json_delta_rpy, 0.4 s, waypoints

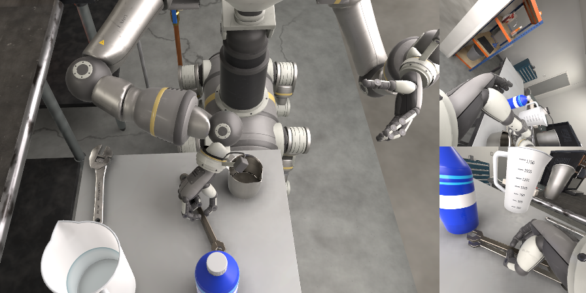R 655 -147 28, 47 18 -87, 37 -93 1, 2, tips 15 27 91, 16 46 92, 5 38 53, -8 36 47, -18 35 43. L 562 180 269, 26 -96 8, -92 -22 33, 81, tips 13 10 103, 18 -89 104, 3 -89 105, -11 -90 102, -24 -88 86. Camera 1018 -126 858, -55 3 -84, 4 100 0

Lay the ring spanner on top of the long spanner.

{"right": {"position": {"x": 0.3, "y": -0.6, "z": -22.8}, "rotation": {"roll": 0.0, "pitch": 0.0, "yaw": -1.5}, "grip": 0.00, "thumb": {"thumb_x": 1.8, "thumb_y": 17.1, "thumb_z": -10.4}, "index": {"index_x": 3.2, "index_y": -15.0, "index_z": -11.1}, "middle": {"middle_x": 0.0, "middle_y": 0.0, "middle_z": -0.1}, "ring": {"ring_x": -0.1, "ring_y": 0.1, "ring_z": -0.1}, "little": {"little_x": 0.6, "little_y": -0.7, "little_z": 0.5}}, "left": {"position": {"x": 0.2, "y": 0.1, "z": -0.3}}}
